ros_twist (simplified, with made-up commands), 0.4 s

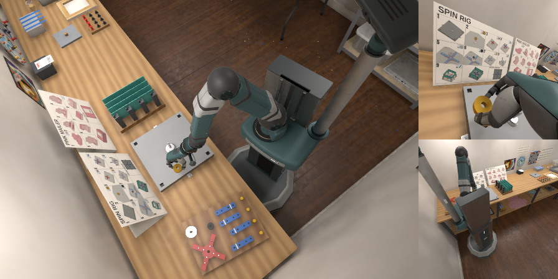R 435 -247 953, 23 15 -96, 54 -84 0, 25, tips 15 17 124, 16 69 125, 6 45 63. Base. Camera 568 196 2100, -27 -33 -90, -65 75 -8

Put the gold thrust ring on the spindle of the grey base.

twist: {linear: {x: -0.118, y: -0.247, z: -0.005}, angular: {x: -0.02, y: -0.03, z: -0.55}}
gripper: {position: 0.010}
thumb: {thumb_x: 0.003, thumb_y: 0.000, thumb_z: -0.002}
index: {index_x: 0.000, index_y: 0.000, index_z: 0.000}
middle: {middle_x: 0.000, middle_y: 0.000, middle_z: 0.000}
cmd_vel: {linear: {x: 0.000, y: 0.000}, angular: {z: 0.000}}
